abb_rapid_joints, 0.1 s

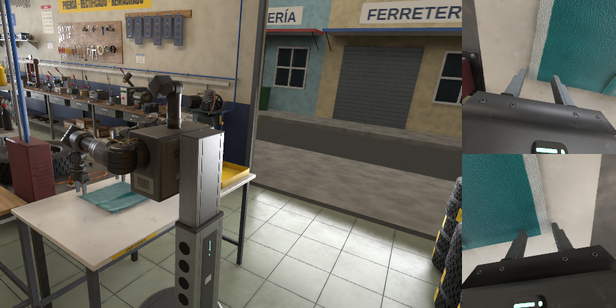R joints 94 4 -128 55 -60 24 56, 652 -158 31, 0 0 -100, 100 0 0, 50. L joints 93 -4 -128 48 -61 26 58, 650 100 30, 0 0 -100, -100 0 0, 52. Torso joints 712. Base. Camera -813 918 757, 50 -82 -29, -84 -54 7
T_ROB_R: MoveAbsJ [93.9,4.3,-127.9,54.6,-59.8,24.1,55.8], vmax, fine, tool0;
T_ROB_R: g_MoveTo 49.9;
T_ROB_L: MoveAbsJ [92.6,-3.6,-128.2,48.3,-61.0,26.5,57.9], vmax, fine, tool0;
T_ROB_L: g_MoveTo 52.1;
Set_torso [711.6];
Set_base [0.0,0.0,0.0];

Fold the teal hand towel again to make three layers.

T_ROB_R: MoveAbsJ [91.8,3.8,-126.0,51.5,-61.4,22.9,53.3], vmax, fine, tool0;
T_ROB_L: MoveAbsJ [91.0,-4.0,-127.3,46.0,-61.8,25.6,56.1], vmax, fine, tool0;
T_ROB_L: g_MoveTo 50.7;
Set_torso [710.1];
